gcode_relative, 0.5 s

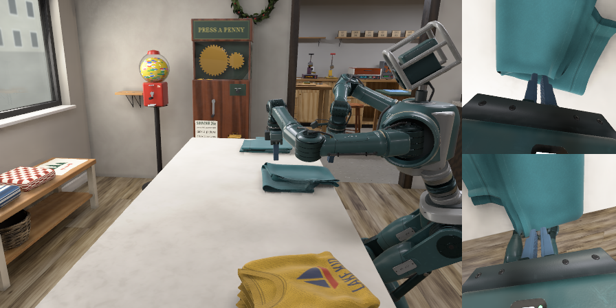R 318 54 898, 11 -9 -99, 41 -90 13, 8. L 519 141 901, 1 -14 -99, -40 91 -13, 8. Base. Camera 36 1426 1296, 46 -85 -27, -88 -48 0

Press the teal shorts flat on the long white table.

T1 G91 G1 X8.8 Y-20.2 Z1.6 A3.0 B1.7 C0.1 S7.6
T2 G91 G1 X8.4 Y-21.3 Z1.8 A3.7 B1.7 C0.1 S7.6
